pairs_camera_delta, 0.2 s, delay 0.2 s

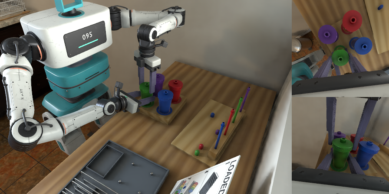R 8 -6 1064, 65 -18 73, 72 43 -54, 56. L 4 -49 1024, -1 79 62, 61 49 -62, 68. Base. Camera 1578, 1 -79 -62

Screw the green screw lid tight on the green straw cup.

R: rotation rx=+0.0 ry=+0.0 rz=+0.1 grip=-10 | L: rotation rx=-0.2 ry=+26.5 rz=+20.9 grip=-10 | base forward=+0 left=+0 turn_left=+0.0
